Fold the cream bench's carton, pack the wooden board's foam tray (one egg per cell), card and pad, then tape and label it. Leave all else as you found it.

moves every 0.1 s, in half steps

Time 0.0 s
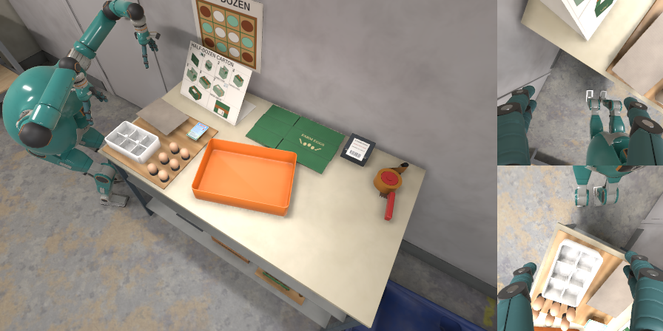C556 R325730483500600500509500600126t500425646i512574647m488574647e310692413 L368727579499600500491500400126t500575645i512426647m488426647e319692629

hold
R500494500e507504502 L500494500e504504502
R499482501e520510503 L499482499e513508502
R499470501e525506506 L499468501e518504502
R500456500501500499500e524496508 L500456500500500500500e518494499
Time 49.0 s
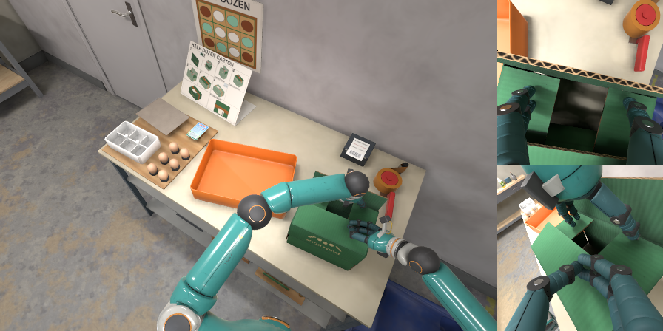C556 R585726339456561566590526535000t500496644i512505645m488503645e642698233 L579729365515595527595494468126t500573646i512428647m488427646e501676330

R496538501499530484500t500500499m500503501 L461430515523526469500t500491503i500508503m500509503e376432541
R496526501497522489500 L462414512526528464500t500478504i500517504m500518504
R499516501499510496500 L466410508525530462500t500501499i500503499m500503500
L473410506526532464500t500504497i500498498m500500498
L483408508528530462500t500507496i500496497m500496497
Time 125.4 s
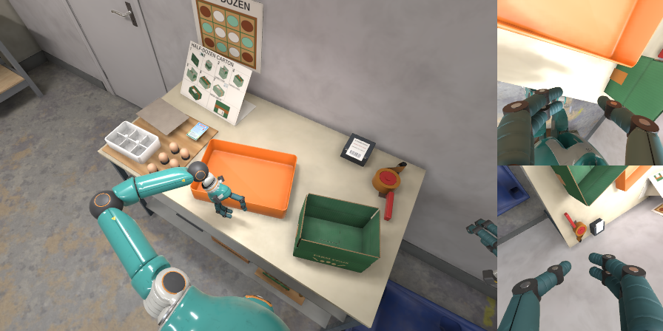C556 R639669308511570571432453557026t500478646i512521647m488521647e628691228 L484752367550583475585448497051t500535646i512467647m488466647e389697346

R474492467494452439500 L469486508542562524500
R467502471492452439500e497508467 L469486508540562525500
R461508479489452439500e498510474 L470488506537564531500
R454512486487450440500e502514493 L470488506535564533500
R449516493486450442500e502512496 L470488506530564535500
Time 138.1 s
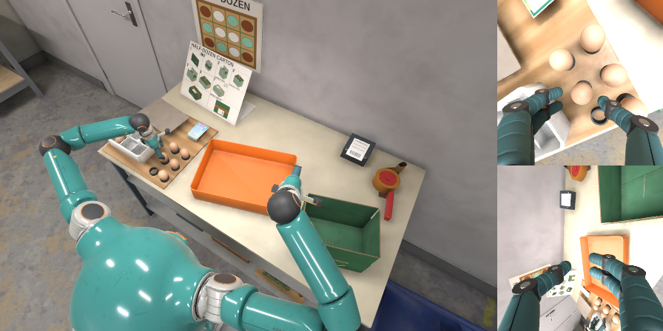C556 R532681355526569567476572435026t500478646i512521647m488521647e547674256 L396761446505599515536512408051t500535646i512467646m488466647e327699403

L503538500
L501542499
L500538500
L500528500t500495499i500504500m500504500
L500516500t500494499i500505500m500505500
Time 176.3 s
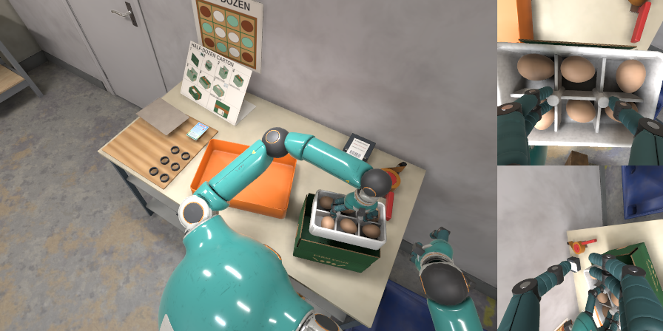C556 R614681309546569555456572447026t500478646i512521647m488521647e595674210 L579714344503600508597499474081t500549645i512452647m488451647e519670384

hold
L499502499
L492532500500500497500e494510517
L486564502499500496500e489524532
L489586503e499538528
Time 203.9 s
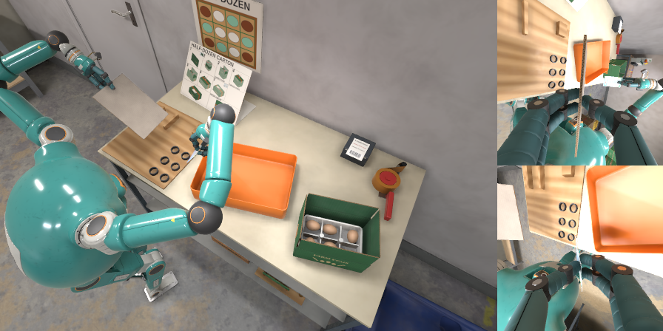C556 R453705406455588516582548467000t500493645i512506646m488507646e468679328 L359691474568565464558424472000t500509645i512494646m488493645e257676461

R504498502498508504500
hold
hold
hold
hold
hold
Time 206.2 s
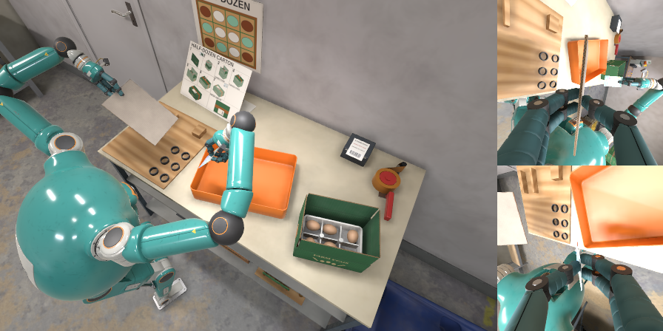C556 R468704398453587517578550463000t500493645i512506646m488506646e482680320 L371691464568564466559424473000t500509645i512493646m488492646e269676449

B507473505
R501500499 B508471505
B508470506
B508469506
B508468507
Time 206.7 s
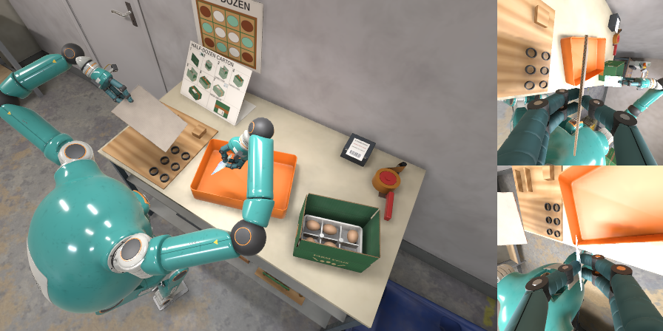C556 R480704392452586516579550464000t500493645i512506646m488506646e497680313 L382691455569565467559424474000t500509645i512493646m488492646e280676438

B509467507
B509465507
B509464507
B510463507
B510462507
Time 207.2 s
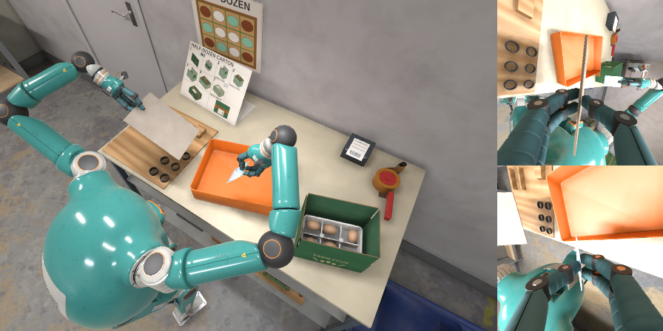C556 R496704383452587514580550467000t500493645i512506646m488506646e514680306 L397691443570564469560424476000t500509645i512493646m488492646e294676424

B510462507
Ri500494497 B510462508
B510461508
B510460508
B511460508
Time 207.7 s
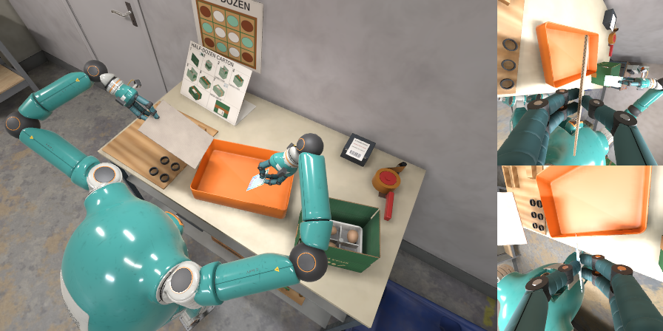C556 R512704375452587513581550469000t500493645i512506646m488506646e534680298 L410691433571564471560424478000t500509645i512493646m488492646e310676410

B511460508
B510461507
B510461507
B510461508
B510461508
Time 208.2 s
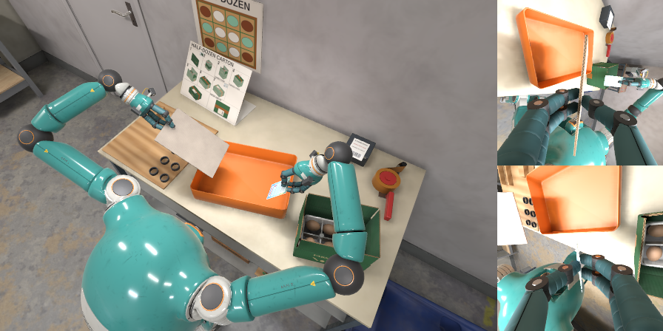C556 R531704366451587511582550472000t500493645i512506646m488506646e554680290 L428691420572564474561424480000t500509645i512493646m488492646e327676396

B510462508
B510463507
B510463507
B510464507
B509466507
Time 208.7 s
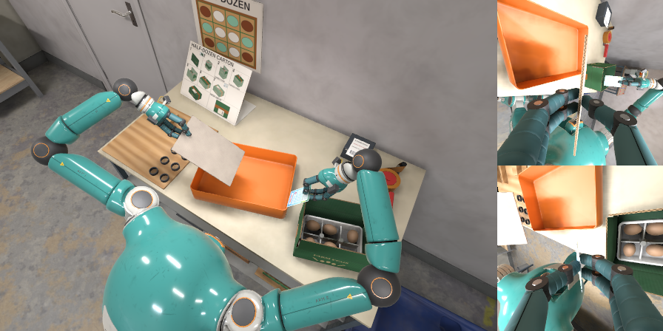C556 R547704360451586510582550474000t500493645i512506646m488506646e573680284 L442691411572565475562424481000t500509645i512493646m488492646e343676383

B508467506
B508468506
B508469506
B508471506
B507473506
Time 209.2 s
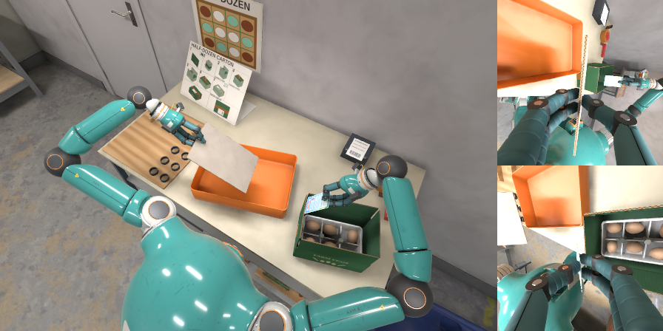C556 R563704353451586509583550476000t500493645i512506646m488506646e589680279 L457691402573565477562424483000t500509645i512493646m488492646e357676372

B507474505
B506476504
B506478504
B505480504
B505482504
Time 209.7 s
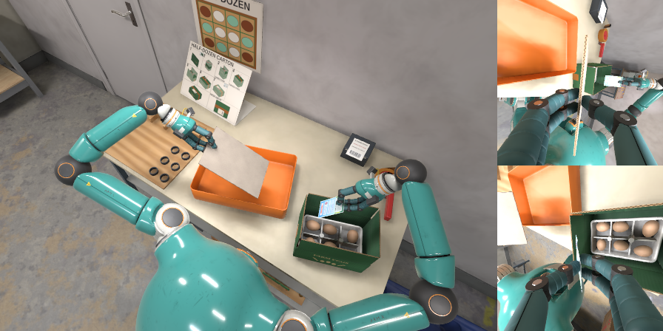C556 R573704350450586508583550477000t500493645i512506646m488506646e601680275 L466691397573565479563424484000t500509645i512493646m488492646e368676365

B504484503
B504485503
B503487503
B502490502
B502493501
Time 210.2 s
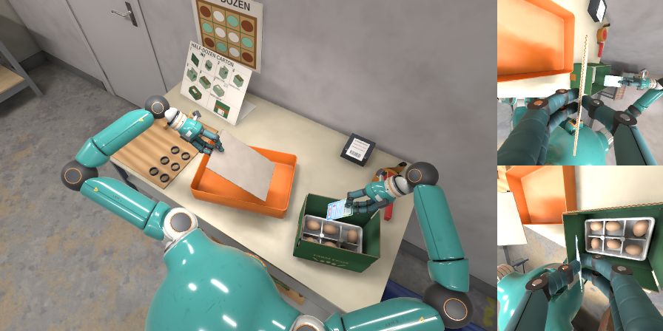C556 R579704347450586508584550478000t500493645i512506646m488506646e608680273 L472691393573565479563424484000t500509645i512493646m488492646e374676360

B502495501
B501497501
hold
hold
hold
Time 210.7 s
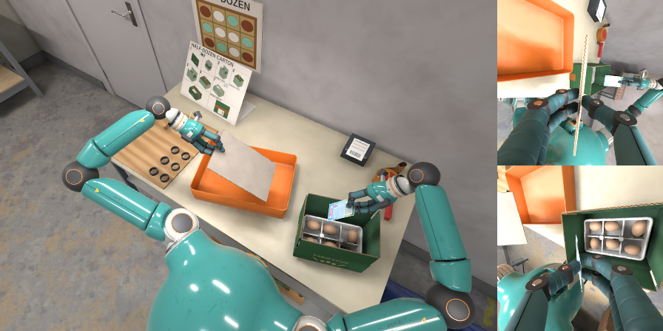C556 R580704347450586508584550478000t500493645i512506646m488506646e610680273 L472691393574565479563424484000t500509645i512493646m488492646e375676359

hold
hold
hold
hold
R496518487497500500500
R492542477496498501500
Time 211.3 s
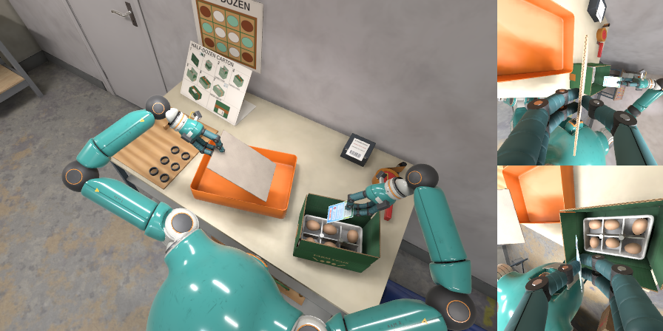C556 R579707346450587506584550478000t500493645i512506646m488506646e610680272 L472691393574565479563424484000t500509645i512493646m488492646e375676359

R481566483
R466584496
R456594506
R453594509e507528504
R456588509i500495499m500496499e504526510
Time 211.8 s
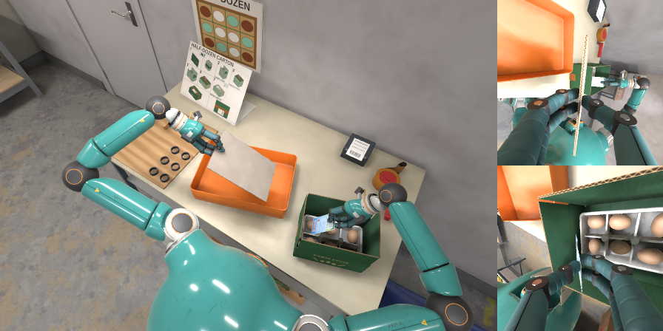C556 R569731346450587505584550478000t500493645i512506646m488506646e613688270 L472691393574565479563424484000t500509645i512493646m488492646e375676359

R462580509e504528513
R469568508501500501500e503524511
R479556507e503524509
R496548501501500501500e504522499
R511546495501500504500
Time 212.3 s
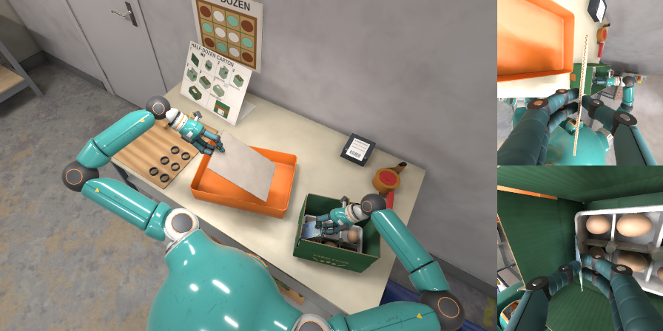C556 R563747347449586505583550478000t500493645i512507646m488507646e614695273 L472691393574565479563424485000t500509645i512493646m488492646e375676359

R523538495503500506500
R526538492501500507500
R524536494501502507500i500494498m500494498
R521532496501502504500t500509495i500495498m500495498
R516520496501500501500t500503499i500498500m500498500
